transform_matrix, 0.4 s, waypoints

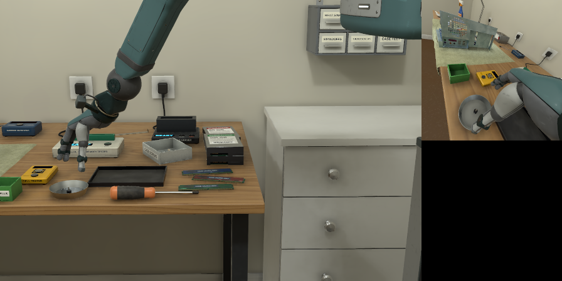R 698 -292 77, 28 21 -94, 62 -78 0, 94, tips 15 -8 124, 21 101 126, 4 101 126. Camera 378 842 444, -1 -96 -27, -100 1 0
matrix: 0.735 0.620 0.275 0.698 0.582 -0.785 0.212 -0.292 0.347 0.004 -0.938 0.077; gripper: 0.094; thumb: 0.015 -0.008 0.124; index: 0.021 0.101 0.126; middle: 0.004 0.101 0.126

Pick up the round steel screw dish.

matrix: 0.721 0.641 0.262 0.704 0.601 -0.767 0.222 -0.277 0.343 -0.002 -0.939 0.050; gripper: 0.096; thumb: 0.015 -0.012 0.123; index: 0.021 0.106 0.124; middle: 0.004 0.107 0.125
